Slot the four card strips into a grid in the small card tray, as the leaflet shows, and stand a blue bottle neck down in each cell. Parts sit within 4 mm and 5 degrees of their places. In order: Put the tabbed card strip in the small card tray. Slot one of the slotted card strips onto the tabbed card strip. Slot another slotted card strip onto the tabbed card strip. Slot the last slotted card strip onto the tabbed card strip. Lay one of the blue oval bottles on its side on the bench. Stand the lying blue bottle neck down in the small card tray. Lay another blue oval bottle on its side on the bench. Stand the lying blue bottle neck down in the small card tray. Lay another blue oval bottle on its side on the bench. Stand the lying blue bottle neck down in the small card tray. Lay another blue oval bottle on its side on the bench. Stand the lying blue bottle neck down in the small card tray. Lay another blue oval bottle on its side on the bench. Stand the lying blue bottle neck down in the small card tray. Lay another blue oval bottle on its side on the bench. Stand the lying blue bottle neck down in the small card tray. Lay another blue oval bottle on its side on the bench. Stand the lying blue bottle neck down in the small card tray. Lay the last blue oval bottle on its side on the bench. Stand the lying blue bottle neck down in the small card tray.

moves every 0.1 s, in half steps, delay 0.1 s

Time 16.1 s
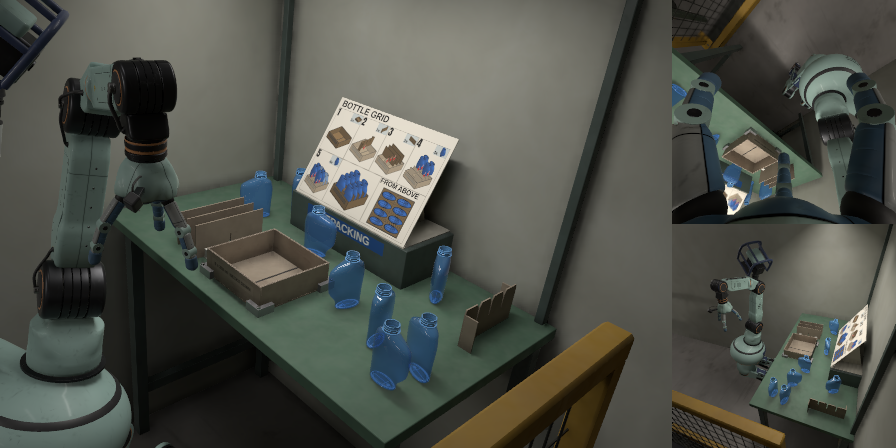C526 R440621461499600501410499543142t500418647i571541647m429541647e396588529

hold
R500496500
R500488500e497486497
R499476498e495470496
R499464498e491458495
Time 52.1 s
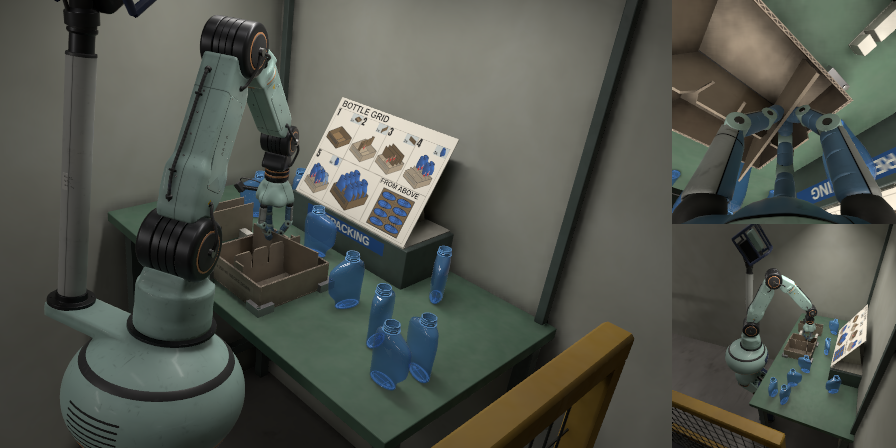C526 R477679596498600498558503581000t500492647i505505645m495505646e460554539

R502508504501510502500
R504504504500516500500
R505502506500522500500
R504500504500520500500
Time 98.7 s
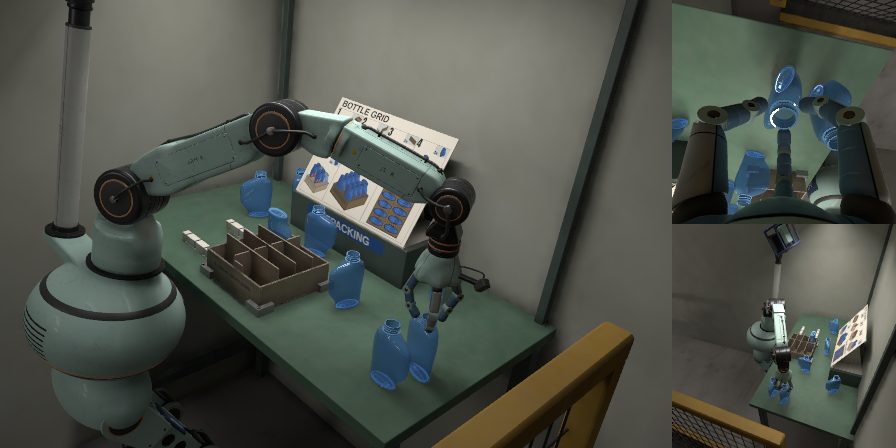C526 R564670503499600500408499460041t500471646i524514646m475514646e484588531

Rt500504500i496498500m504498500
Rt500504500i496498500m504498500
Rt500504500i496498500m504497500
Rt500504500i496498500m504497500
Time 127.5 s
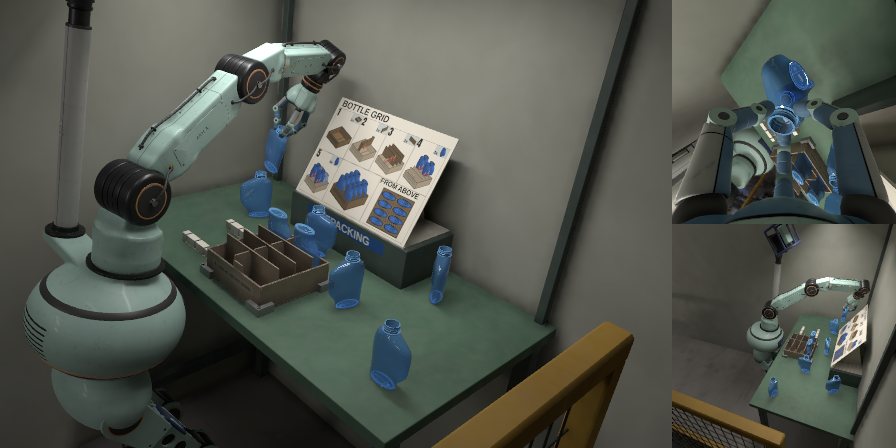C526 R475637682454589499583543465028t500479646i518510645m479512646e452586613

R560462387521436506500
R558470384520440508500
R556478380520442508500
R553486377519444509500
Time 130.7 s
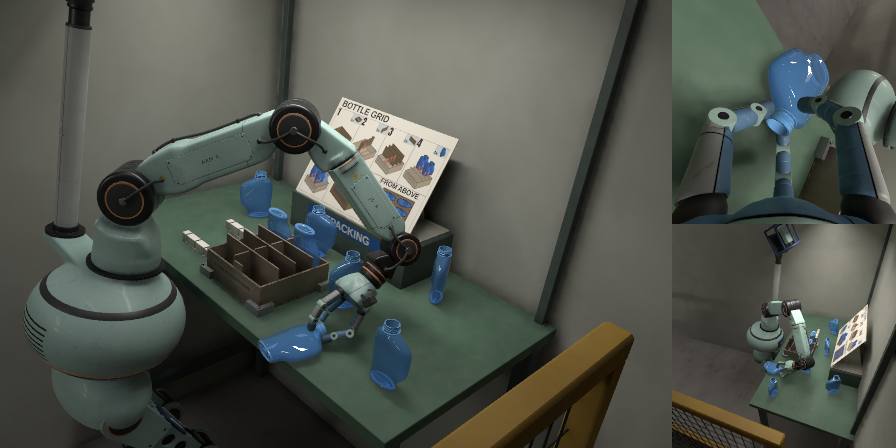C526 R511695521436565458424458550033t500479646i524512647m477511647e489593553

Rt499506498i489496497m510496496
Rt500502499i496499499m503498499
R500500500t500499500i501500500m499500500
Rt500496500i503502500m497501500
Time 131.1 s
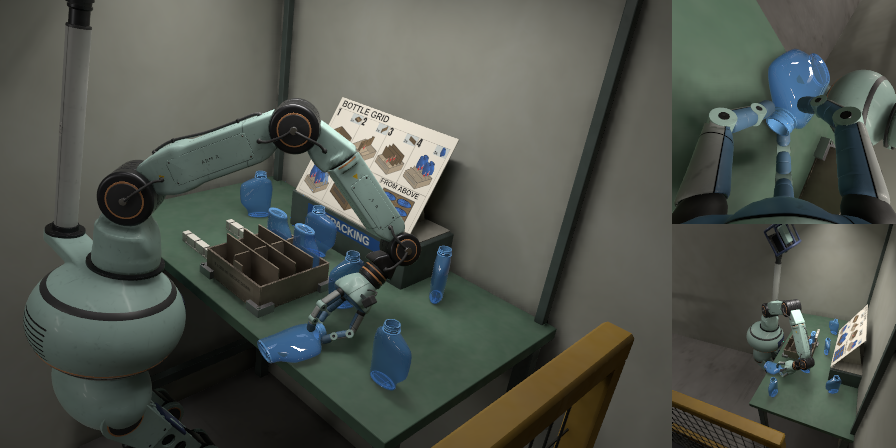C526 R511695521436565458424458550034t500479646i524512647m477512647e489593553

Rt500495500i505503500m496502500
Rt500492500i504504500m496503500
Rt500494500i501502500m499501500
Ri499500499
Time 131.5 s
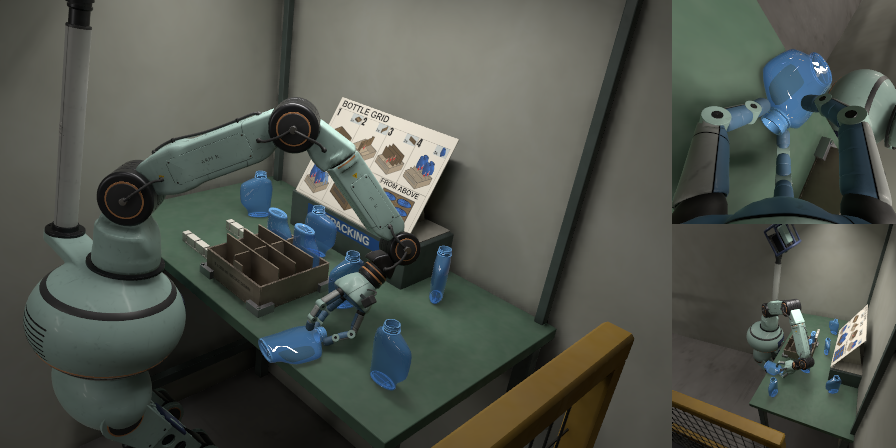C526 R511695521437566459424459550045t500472647i528515647m473515647e489593553

hold
R501496501
R507474504m501500500
R514448505500502497500t500494500i505503500m495504500
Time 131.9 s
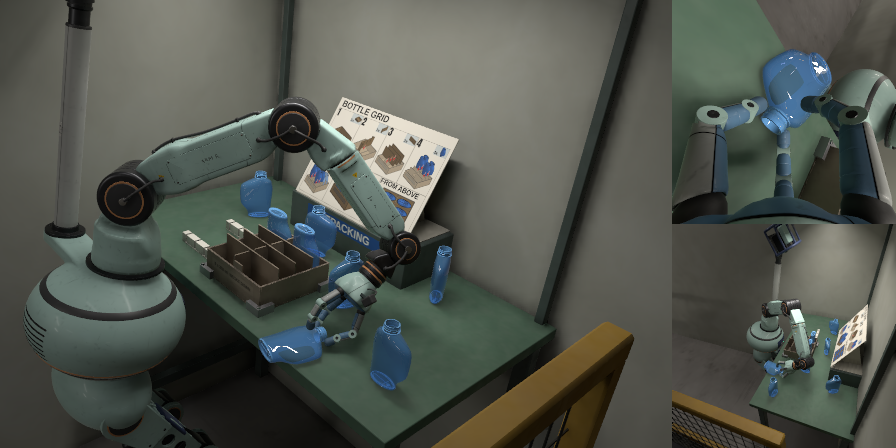C526 R511694521437566459424459550045t500470647i527515646m473515647e489593553

R523420497500512492500t500492500i507504500m493505500
R526404487500524486500i506504500
R513408474500546483500
R492428465501564487500
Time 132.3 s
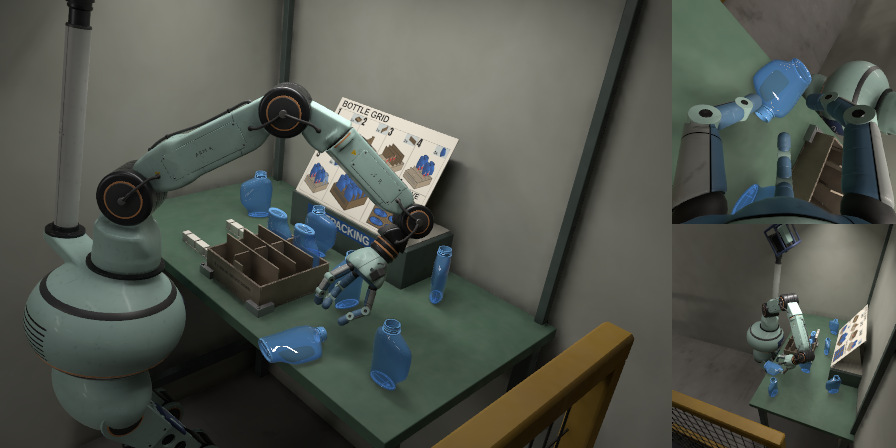C526 R516677520438571467428465560060t500462647i533519647m467519647e484585551

R476450461501572493500
R465470464503572497500
R460484470503572503500
R455492474504572507500
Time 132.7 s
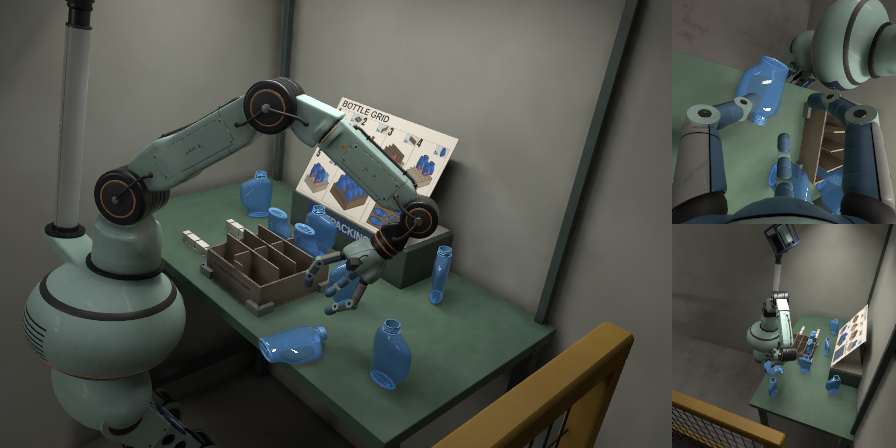C526 R510667513433575502467467588061t500462647i533519647m466519647e480580539

R457496476505572510500
R458498480506572511500
R458502483508572515500
R461504486509570517500
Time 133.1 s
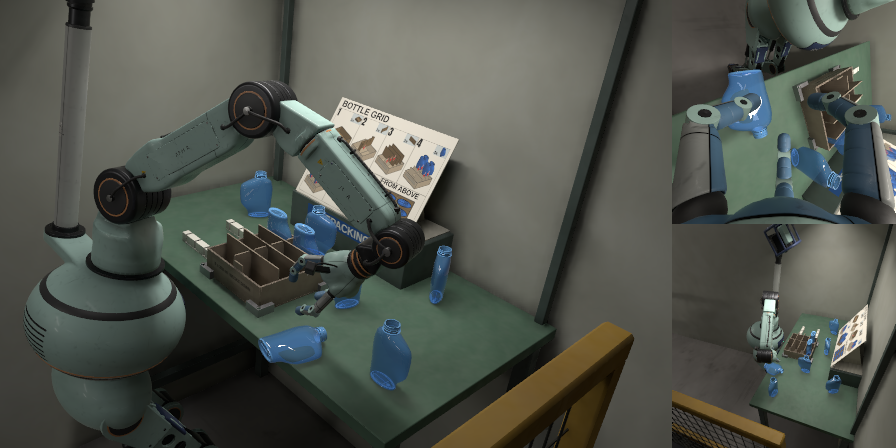C526 R501666510440569540520464591061t500462647i533519647m466519647e476579525

R466504487510568518500
R467504485510568521500
R470506485512566522500
R471508487515566522500
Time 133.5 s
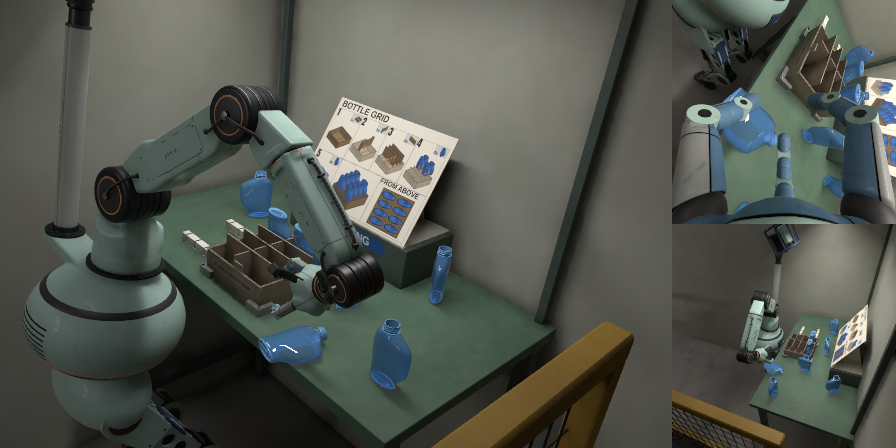C526 R494667508460557571567465566061t500462647i533519647m466519647e470579513

R474508487516566524500
R476508485518564525500
R478510482521564525500
R480514481522564526500
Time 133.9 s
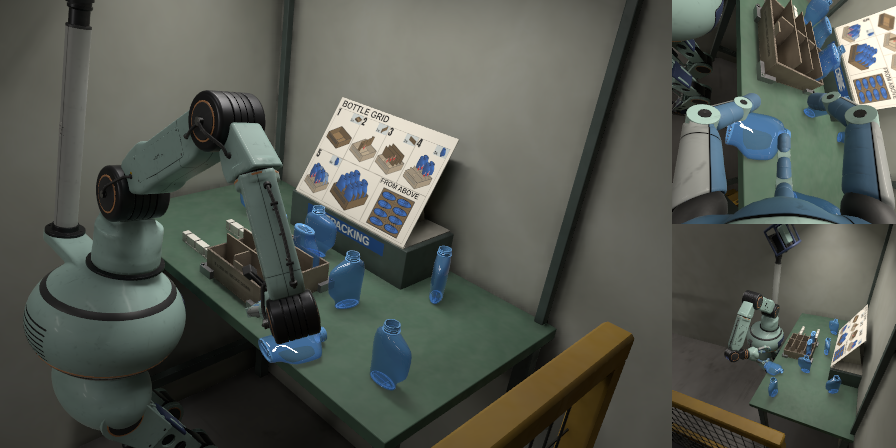C526 R490668506491543590594475522061t500462647i533519647m466519647e463579502

R480516481525560526500
R480518481528560526500
R480522478530560526500
R478524477533558526500
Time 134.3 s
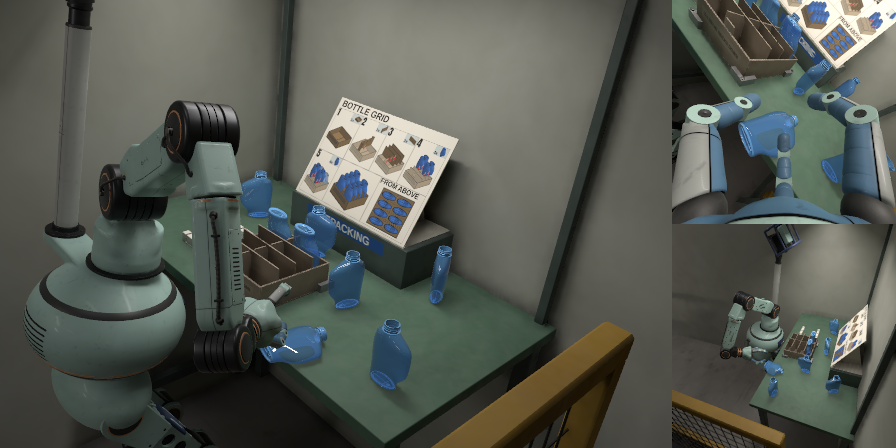C526 R487671502527526593596495473061t500462647i533519647m466519647e455582491

R477530478535556524500
R475536482536556526500
R474544487539554526500
R473554491543552524500
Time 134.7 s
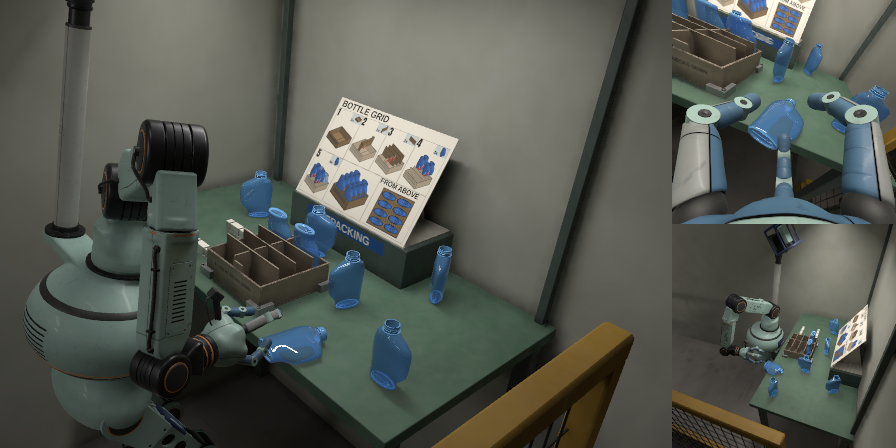C526 R483678497560512579575525439061t500462647i533519647m466519647e445588479

R475568504543546521500
R478574518539538520500
R489562523527524515500
R499546521514512508500
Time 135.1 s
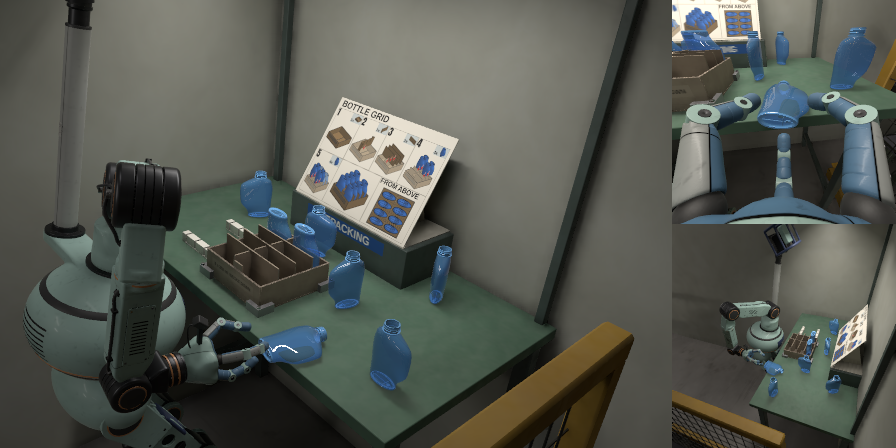C526 R479692498581502558548555431061t500462647i533519647m466519647e438602468

R505528515506504503500
R502514507
hold
hold
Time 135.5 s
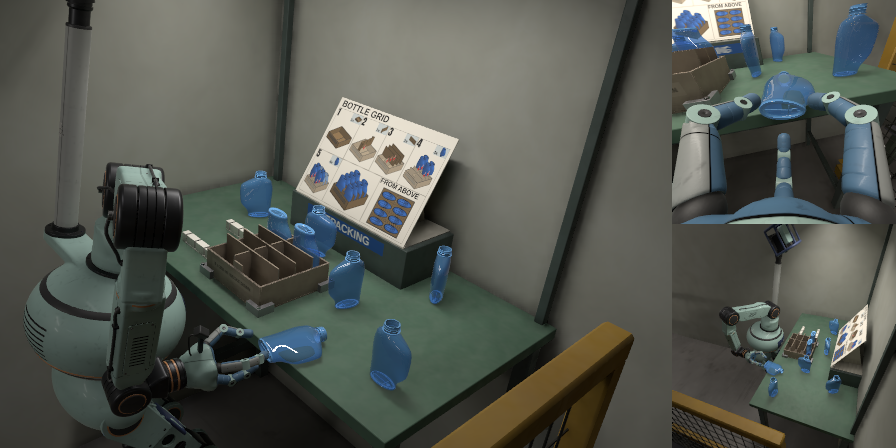C526 R479697501583501555544559432061t500462647i533519647m466519647e439610465

hold
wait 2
R514504511503502503500
R526506522504502504500
R532504525503502503500
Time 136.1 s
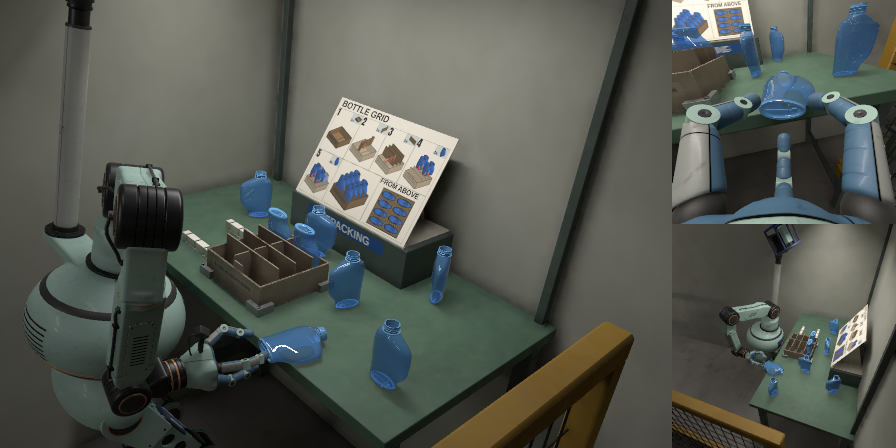C526 R480697501584501555544560433061t500462647i533519647m466519647e440610466

R529502519t500505500i496498500m505497499
R519500512
R510500507t500505500i496498500m505497500
Rt500505500i496497500m504498500
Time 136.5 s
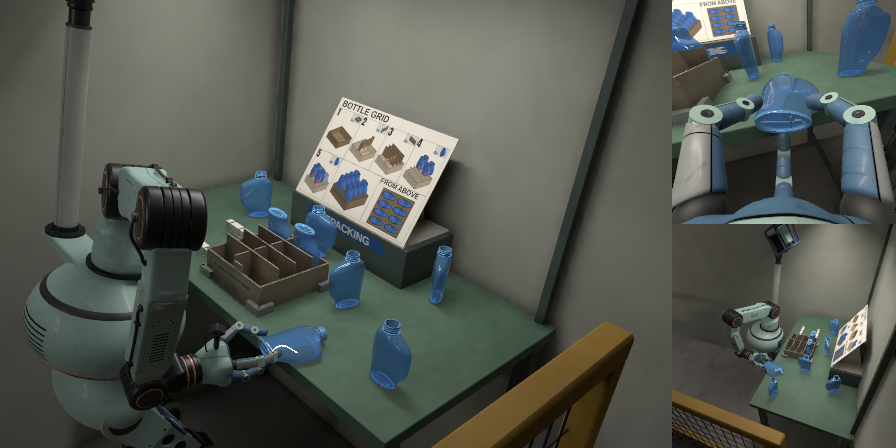C526 R486698505584502554542561433055t500465647i531518647m470518646e447611469

R501500501t500505500i496497500m504498500
Rt500505500i496498500m504498500
Rt500505500i496498500m504498500
Rt500499500i500501500m504498500
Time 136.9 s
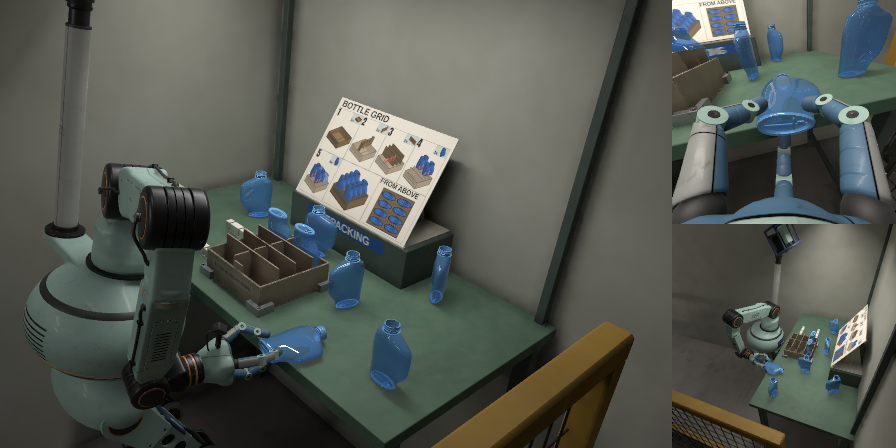C526 R486698506584501554542561433044t500471647i527515647m474515646e448611469

Rt500499500m504497500
Rt500504499i495497499m503498499
Rt500509497i490494497m506496497
R500496500m507496497
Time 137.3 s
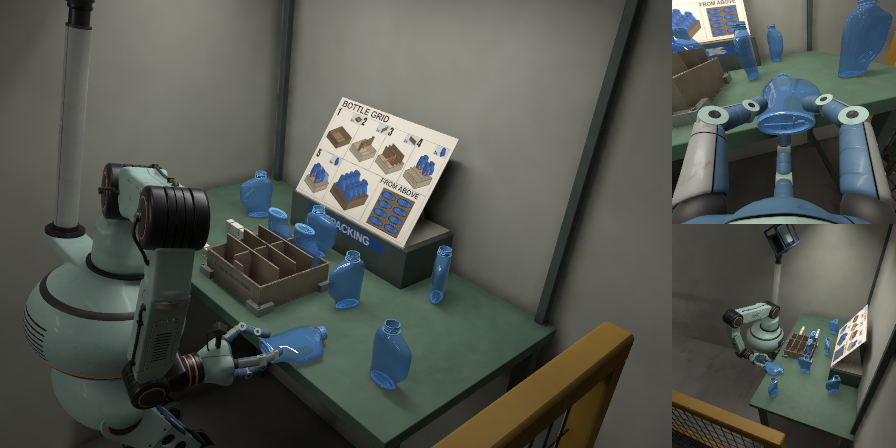C526 R486698506584501554542561433043t500471647i527516647m476514647e448611469

R501474501
R506446505501500501500i494499498m509494496
R516420521503494503500t500504499i496500499m507495497
R525404540506486505500i497501499m506495497
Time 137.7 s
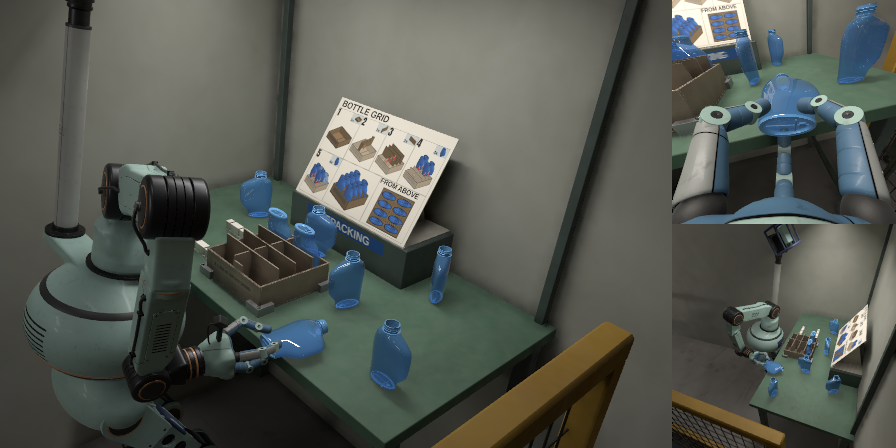C526 R487692506584502554542561433038t500474646i523512646m476515647e448605471

R530398561509474514500i496501499m507494497
R529402577513462521500t500505499i495500499m509493497
R522408590515452531500
R513422594512448536500m508493497
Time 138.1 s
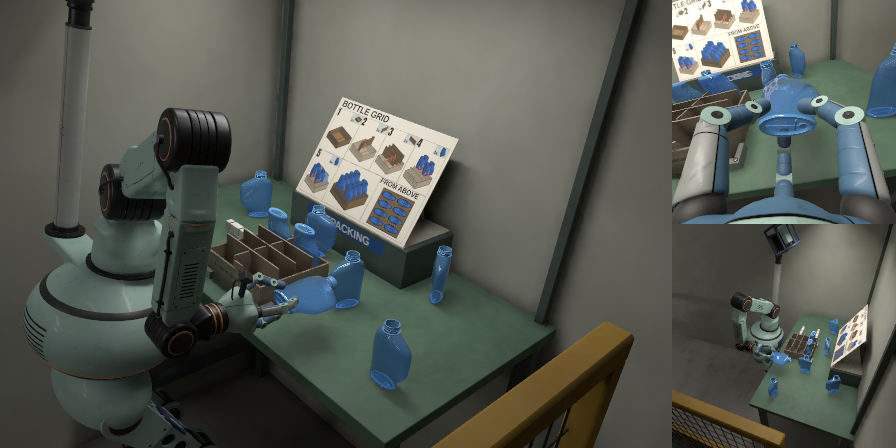C526 R493671519572506569546570445038t500474646i523513646m475514646e453581490

R503432596510446539500t500505498
R497442593505446541500
R490450589497448544500
R483456585491450544500
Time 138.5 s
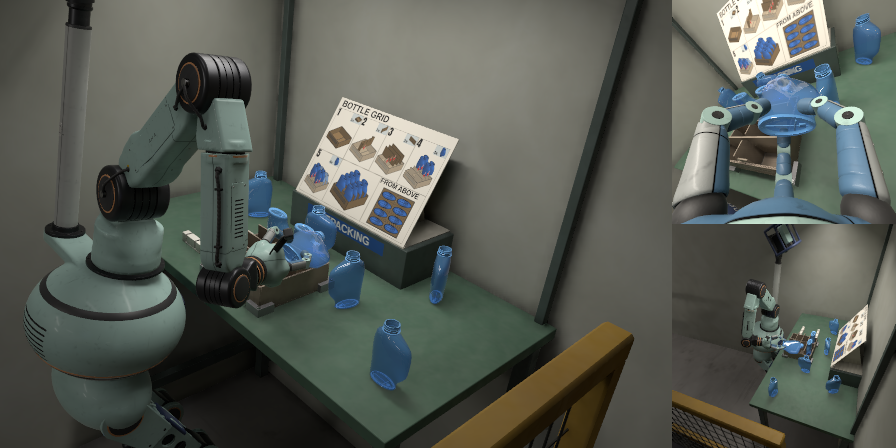C526 R493656540537517591540586468038t500474646i523513646m475514647e455565514

R475460579484454543500
R471464572477456542500
R467468567470458540500
R465472563466460539500
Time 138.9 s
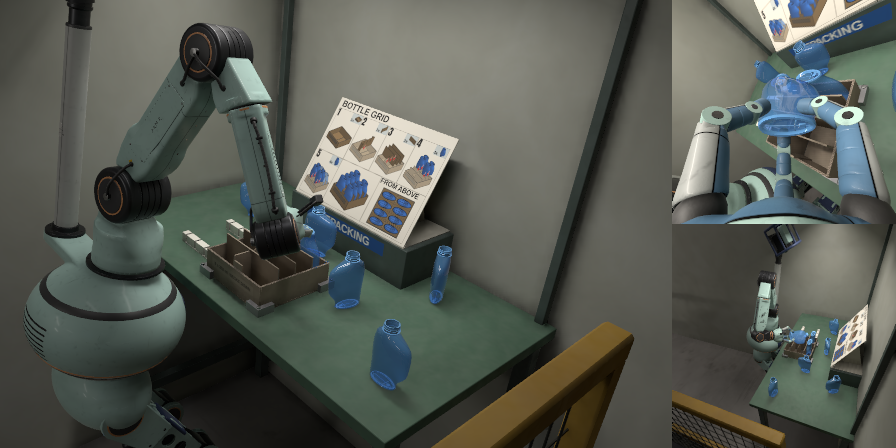C526 R486648557495534594521592467038t500474646i523513646m475514647e452556534

R466474556459464535500
R465474552453466530500
R466476548448470520500
R467478543444474513500i496501498m509493496
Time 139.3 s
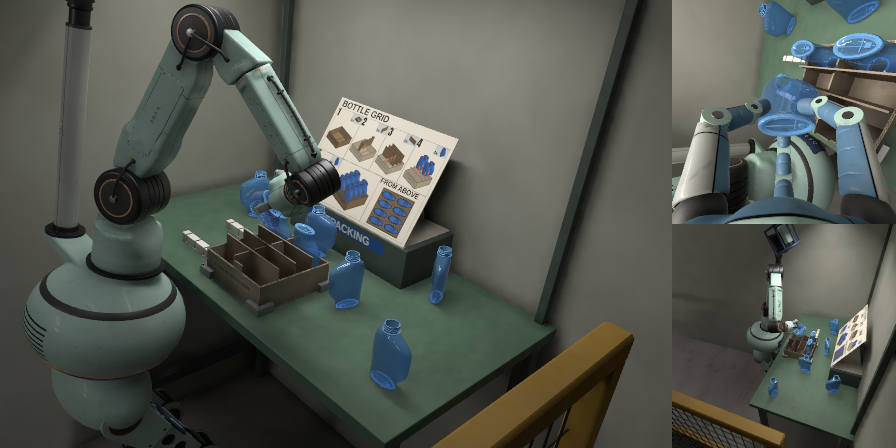C526 R478643569459555573510582444038t500474646i523513646m475514647e443551550

R470478540441480505500t500504499i497502499m507494497
R476476540439484495500t500503499i498502500m506495497
R480476542443490482500
R486476544445496470500m508494497
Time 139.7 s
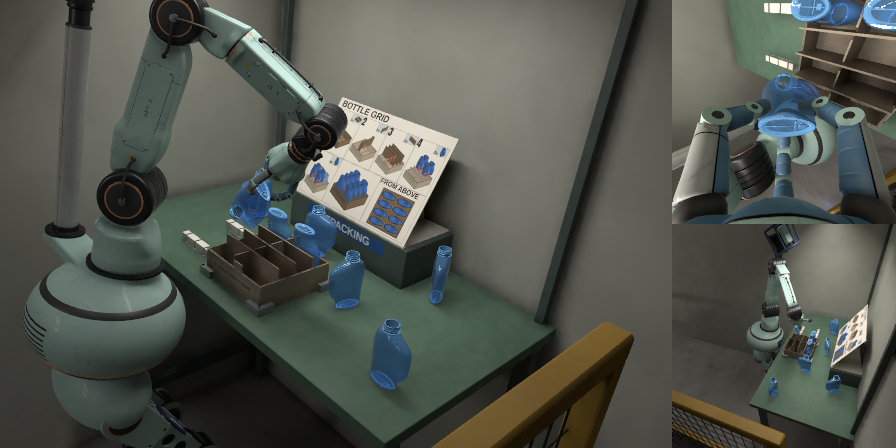C526 R471639577447578535519551416038t500474646i523514646m475514647e428546559

R490476548454502459500
R492480553463506452500
R493490557477510448500i497500499m509493497
R495504558490512449500t500504499i496500499m510493496
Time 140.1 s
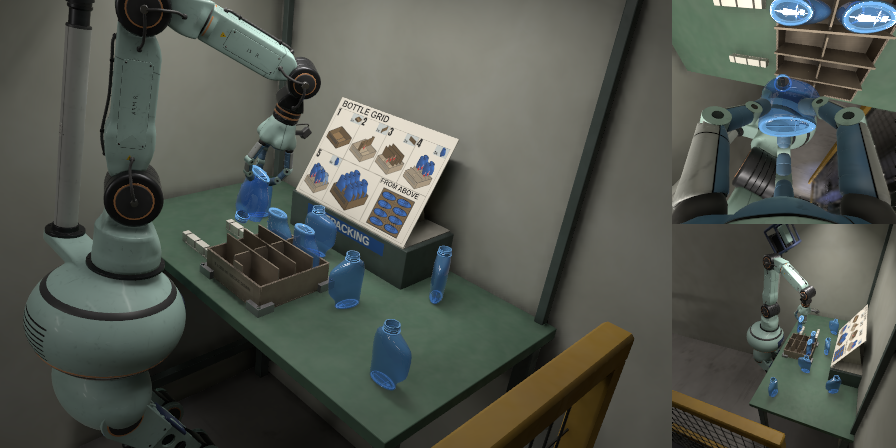C526 R469635587472596502528510405038t500474646i523514646m475514646e410544556

R500524544499510466500
R506536525502506483500t499505498i496500499
R507528513m509493496
R503514506
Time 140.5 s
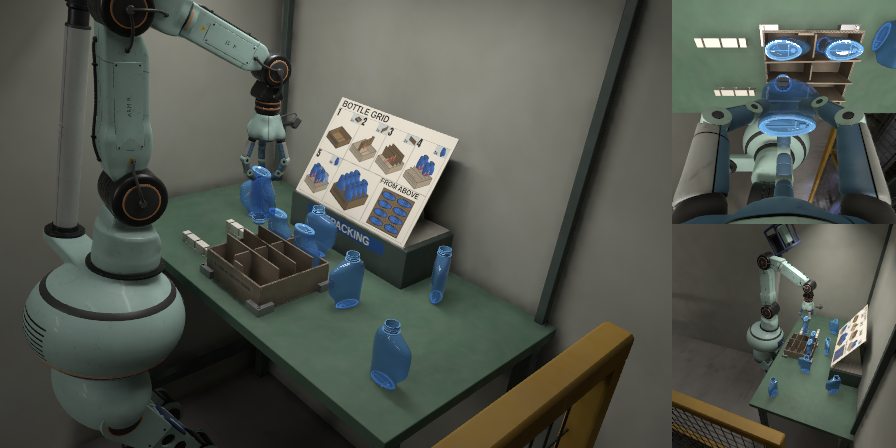C526 R470639596499600498523499403038t500474646i523514646m475514646e405543550

Rt500503499i497501499m508494497
R499502499i498501500m507495498
hold
Rt500503499m507494497
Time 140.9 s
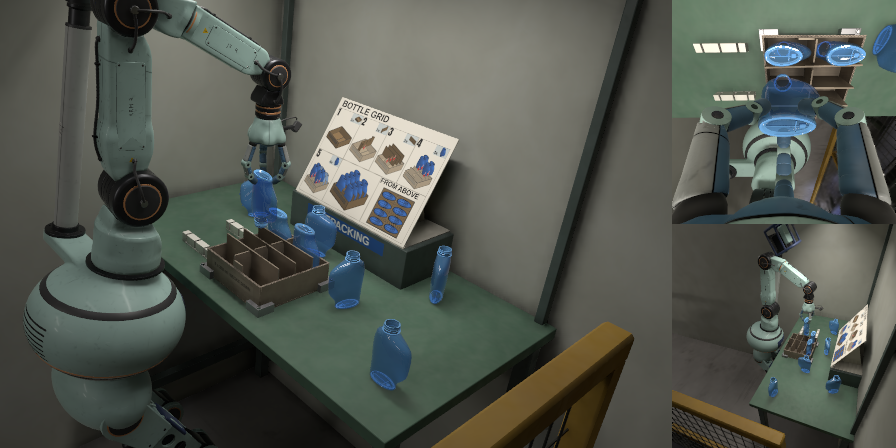C526 R470641597499600499523499403038t500474646i523514646m475514646e405543551

Rm509494496
hold
Rm507495497
hold
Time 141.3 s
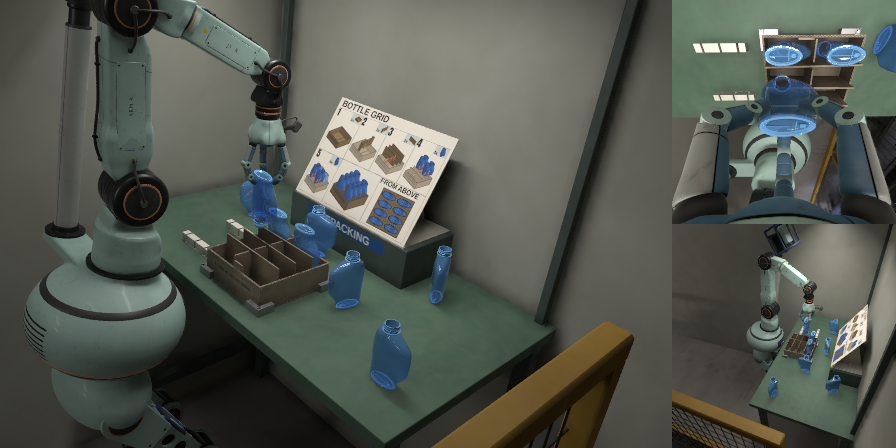C526 R470641597499600499523499403038t500474646i523514646m475514646e405543551

R501502501499498499500
R502512510491494497500
R502524516486492498500m508494497
R502538513487494499500
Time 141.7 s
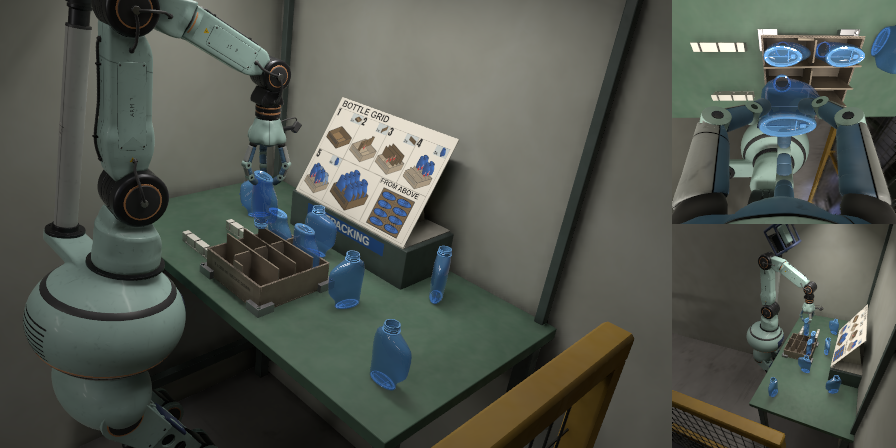C526 R470642597500600497525497403038t500474646i523514646m475515646e407543552

R502548507494496500500
R501552501
R500550500
R500550500i496500499m509493497
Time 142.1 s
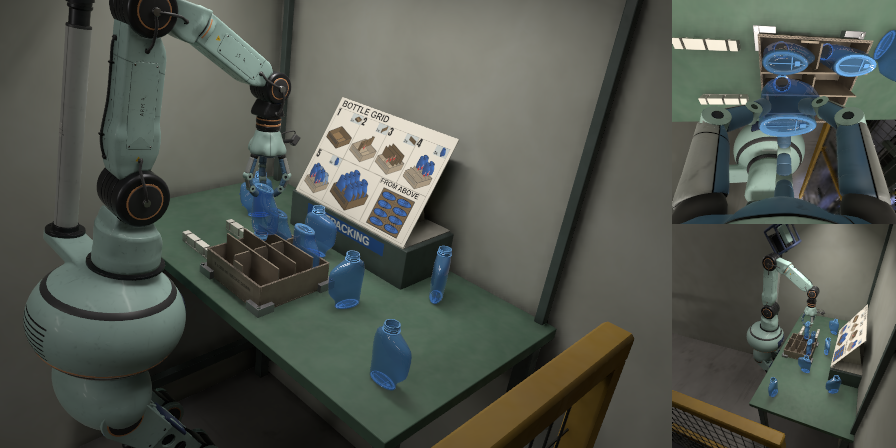C526 R471651599501600491528491404038t500474646i523514646m475515646e413544556

R500550500t500504499i495500498m510493496
R500552500i496500499m509493497
R500550500i496500499
R500542500
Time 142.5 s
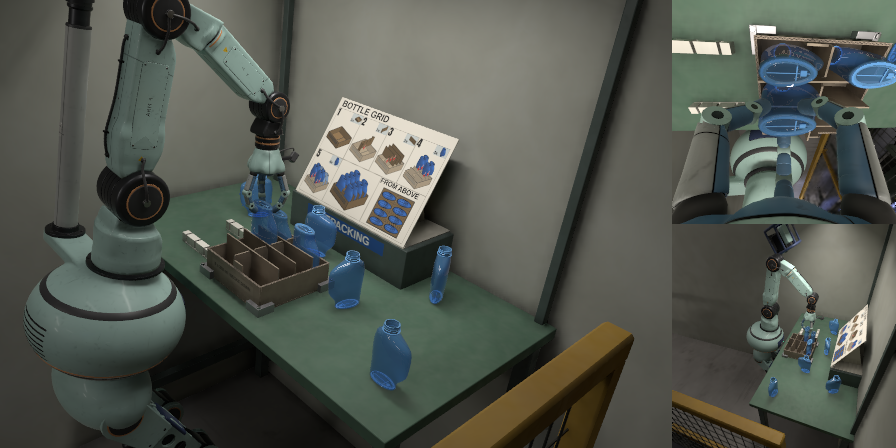C526 R471663599501600491528491404038t500474646i522514646m475514646e419545561

R500532500
R500518500t500503499i498501499m507495497
hold
hold
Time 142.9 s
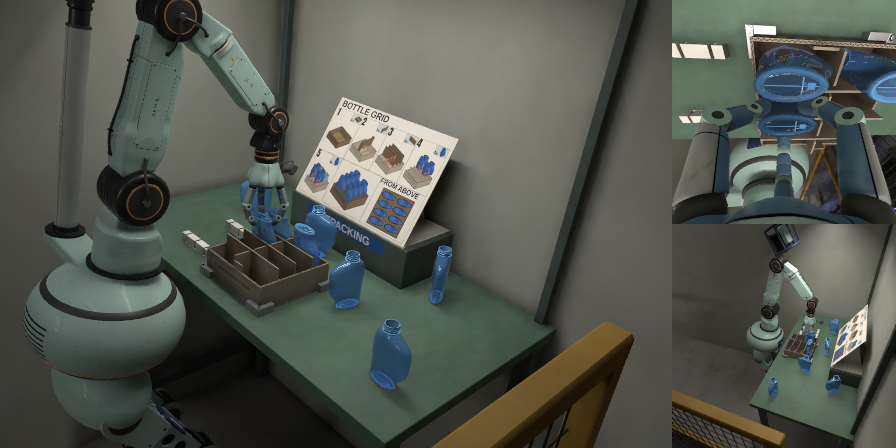C526 R471670599501600491528491404038t500474646i523514646m475514646e423546564

Ri496500500m509494497
Rt500502499i498501500m506496498
Rt500501500i499500500m502499500
Rt500499500i501501500m499500500
Rt500497500i503502500m497501500
Rt500495500i505503500m496502500
Rt500490500i507504500m494504500
Rt500493500i505502500m497502500
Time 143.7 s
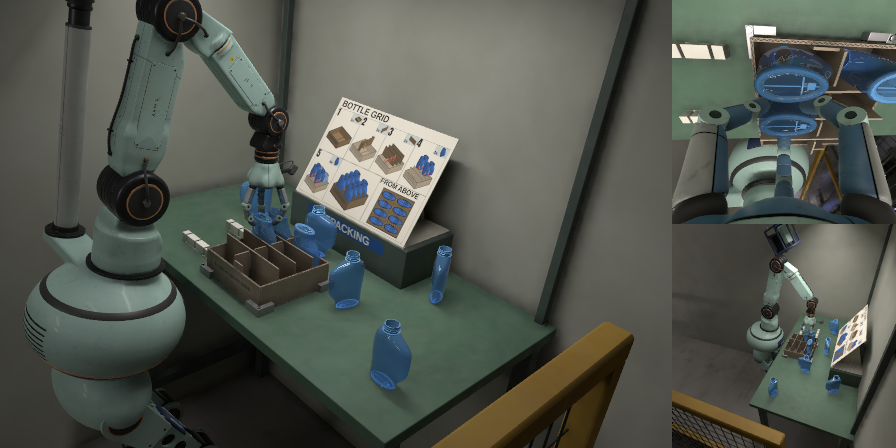C526 R471670599501600491528491404045t500471646i526515646m472516647e423546564

Ri503501500
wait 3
Ri501500500
hold
hold
R500476500499500499500
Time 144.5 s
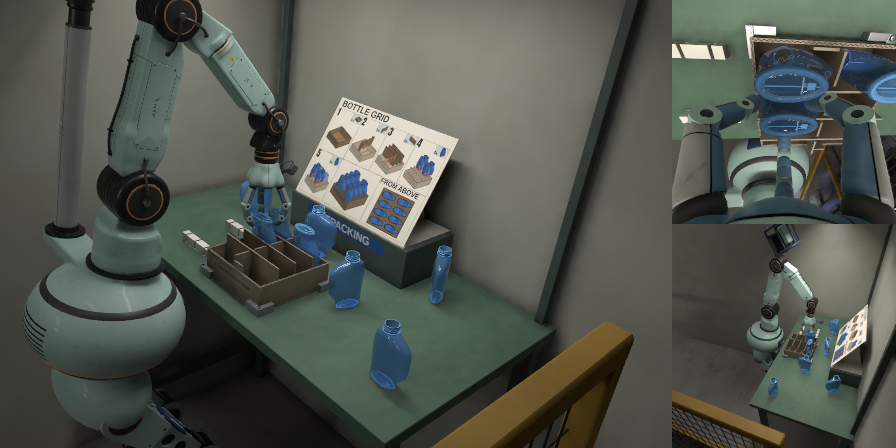C526 R471670599501600491528491404056t500464646i531518646m469518647e423546564

R501446499499502499500t500504500i497498500m503498500
R508420497500508497500t500503500i496498500m505497499
R524402495500518492500t500503500i497499500m503498500
R546398492500528489500t500502499i497498499m504498499
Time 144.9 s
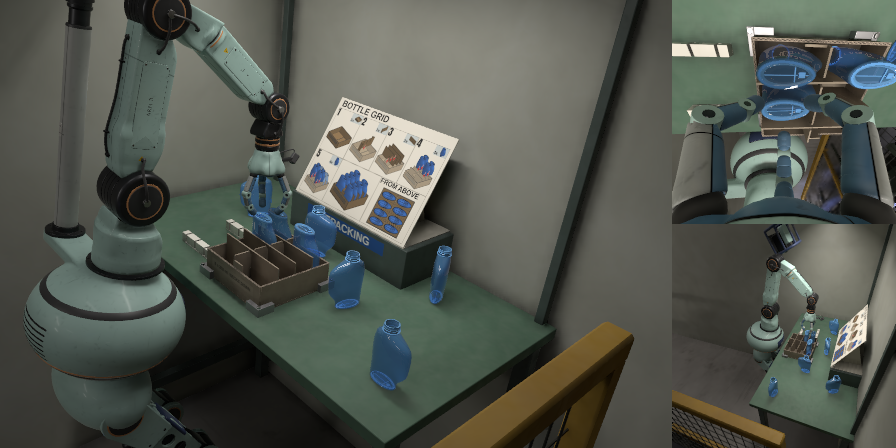C526 R472659599502600491525491404051t500467646i529516646m471517647e417545559

R570402487500532486500t500499500i500501500m499500500
R592414485501532484500t500503500i496498499m504498499
R604430483501532484500t500506499i492496498m508496498
R614446481501530487500
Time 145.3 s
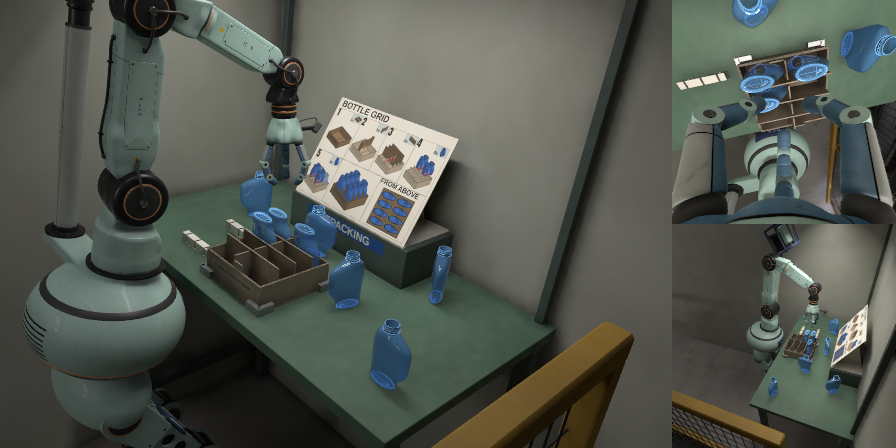C526 R486638597510599491503490401047t500468646i527516646m473515646e413544556

R621460480501526487500t500497501i503502501m496502501
R625472478502526486500
R625484478502524486500
R627496477502524486500
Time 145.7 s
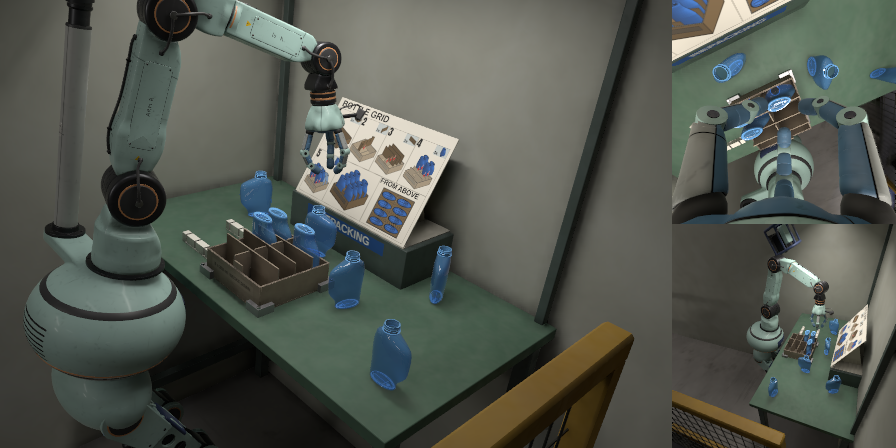C526 R511629592517598490481493402043t500469646i525515646m475515646e424546562

R628506478504524487500
R631520478505524486500
R628530478504524484500
R622542478505526483500
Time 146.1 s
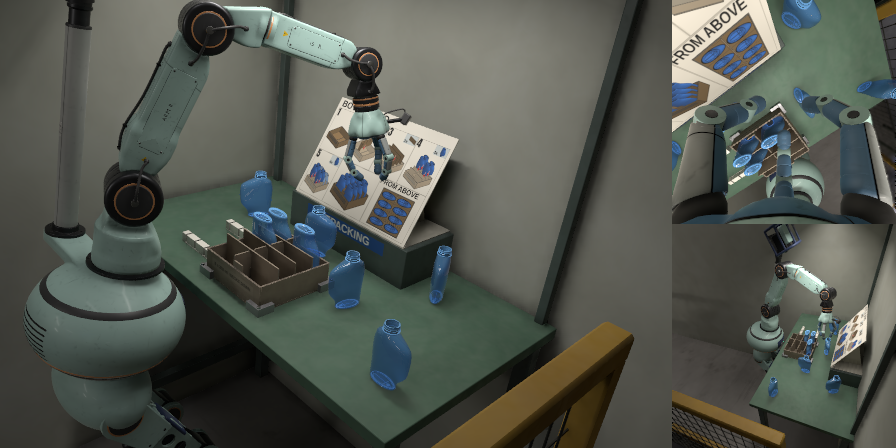C526 R538629588523597489464498407048t500468647i527516646m472516646e443553567

R615554480507526484500
R608570481508528483500
R599582483509530481500
R579590486509528481500
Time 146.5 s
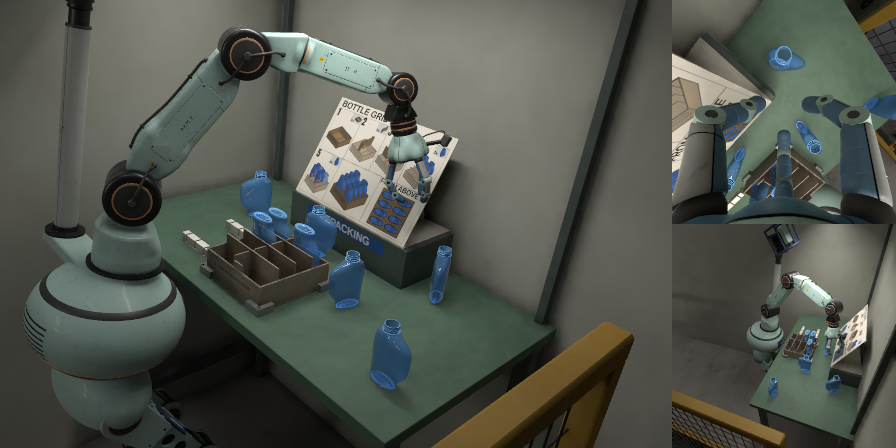C526 R564640583530594488446507416048t500468647i527516646m472516646e462564570

R559592490509526481500
R537576493507518487500
R518556495504508493500
R508534497501504496500
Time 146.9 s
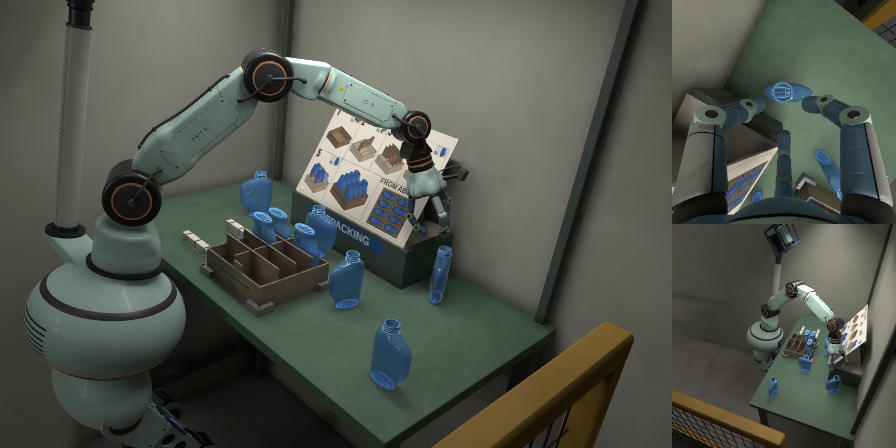C526 R577657581538592487433518428048t500468647i527516646m472516646e472573570

R504516498
hold
R500504500
hold
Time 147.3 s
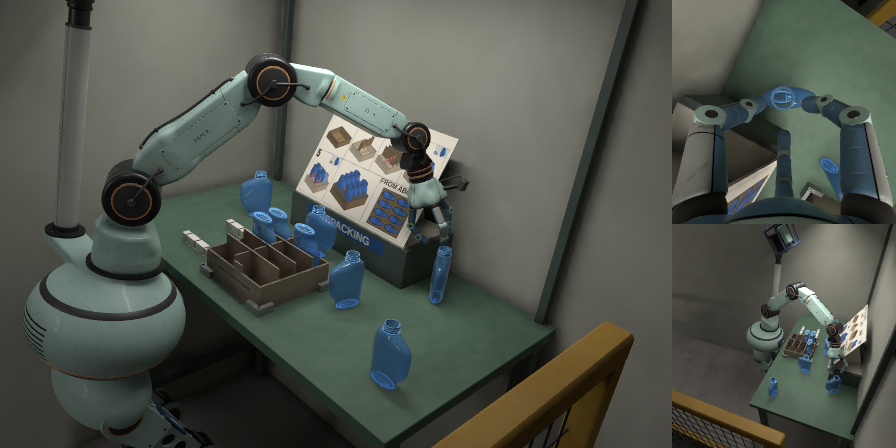C526 R578662580540591487432520430048t500468647i527516646m472516646e473575571

hold
hold
R508518500
R517534497501500499500
R518540495
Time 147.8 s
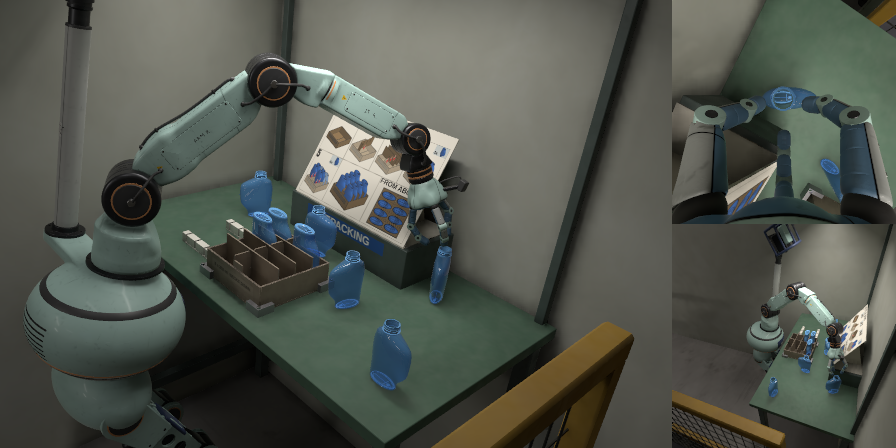C526 R579664580540591487432520429048t500468647i527516646m472516646e474576571

R515536495t500505500i497498500m504498500
R511524497
R507512498t500505500i497498500m504498500
R503504500t500505500i497498500m504498500
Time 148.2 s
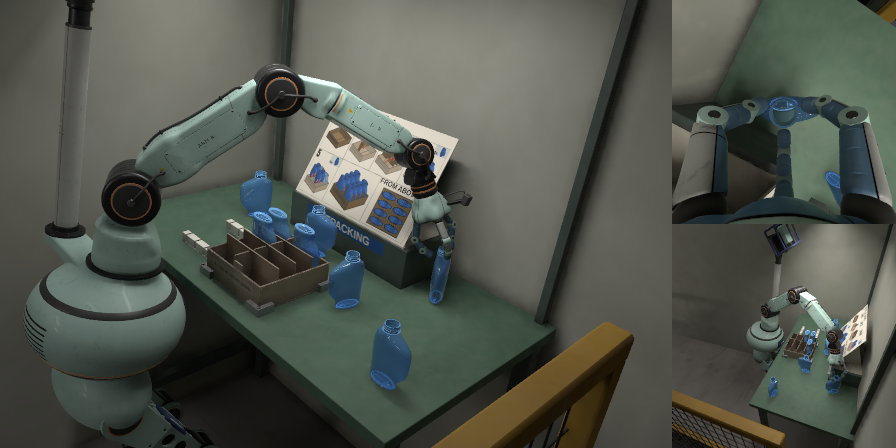C526 R582671580540591488432520430042t500471647i525515646m475515646e478581571

Rt500505500i497498500m504498500
Rt500505500i497498500m504498500
Rt500505500i497498500m504497500
Rt500501500i500499500m501499500
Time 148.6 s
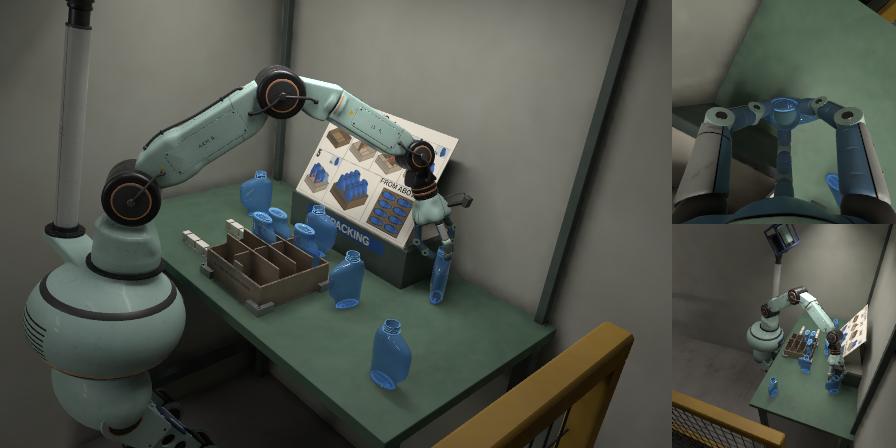C526 R582672579540591488432521430033t500477647i522513646m479513647e478581571

Rt500504498i496497498m505497498
Rt500507496i491495496m509495496
Rt500509496i489494496m511493495
R499496499i490494496m509494496
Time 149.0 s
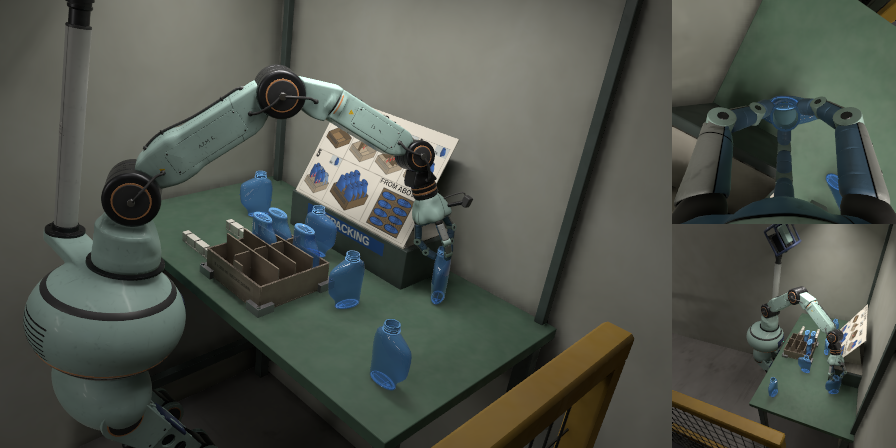C526 R582672580540591488432521430030t500478646i521513646m480512646e478581571

R494478495499498504500
R487460488495494509500i491493496m507496497
R468464467487484523500
R445480445477472539500
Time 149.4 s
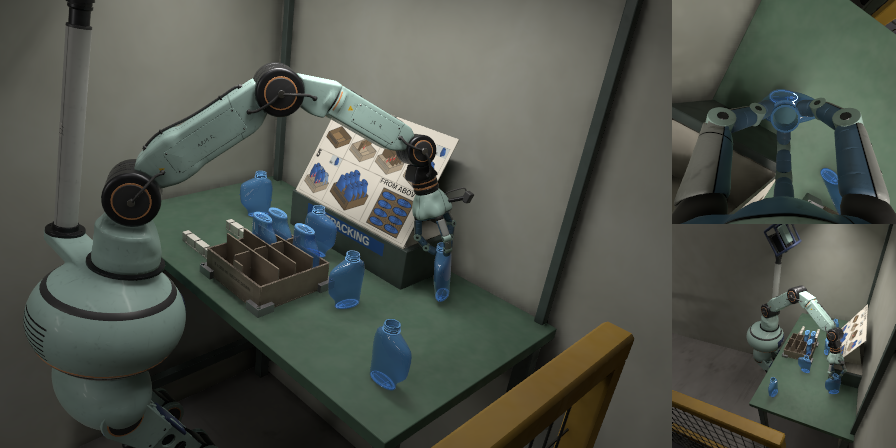C526 R581667578538592487433518428028t500479646i520513646m482510646e477579570

R427498428474466547500
R417510419476466549500
R411518416480468547500i492492496m508497497
R410522415483470544500
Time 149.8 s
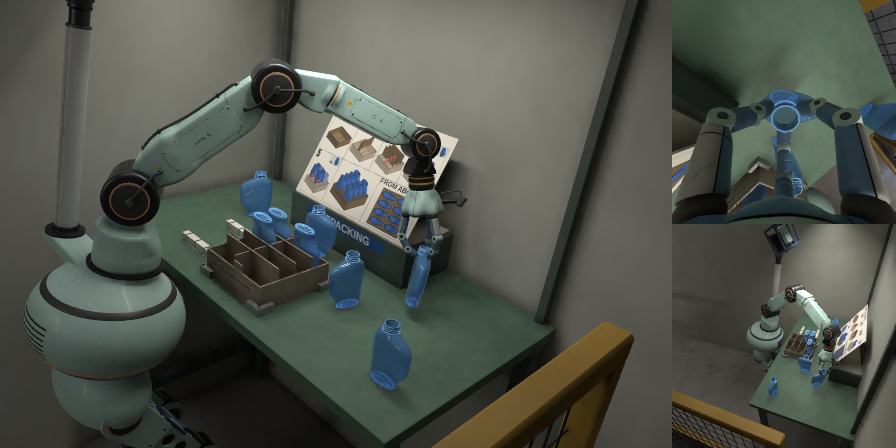C526 R566666564513596477451486414028t500479646i520513646m482510646e476577566

R408526413484470546500
R410528415487472546500
R413532415490472548500
R411536416490472551500
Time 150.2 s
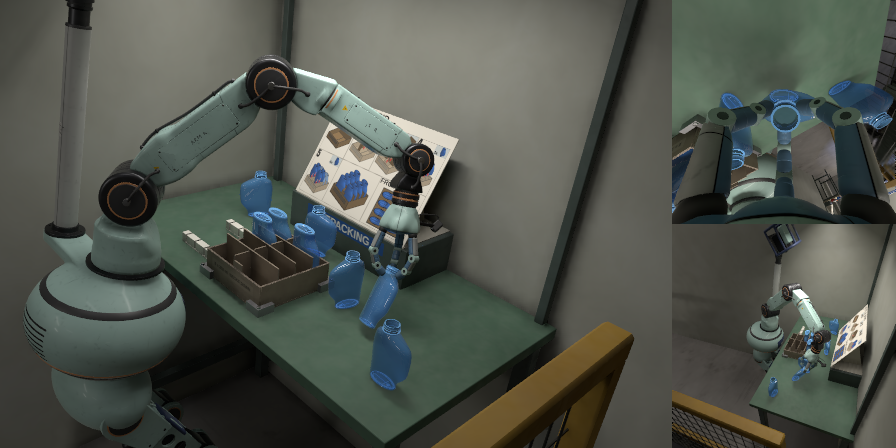C526 R546671545488594467479465409028t500479646i521512646m482511646e475574562

R414540416490474554500
R414542419493474557500
R420550424495474561500
R430554434497478558500
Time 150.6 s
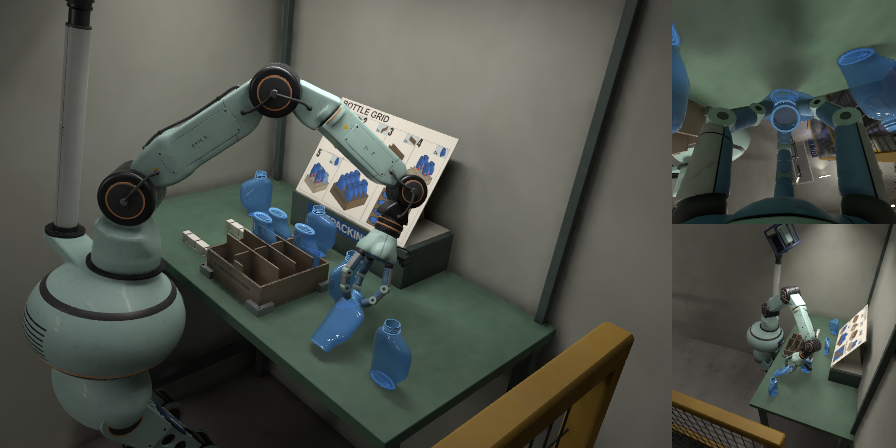C526 R526678527461582457513459410028t500479646i521512646m482511646e479578557

R452560455498486542500
R474564475498492523500
R490558493
R500544503i490492495m507497498
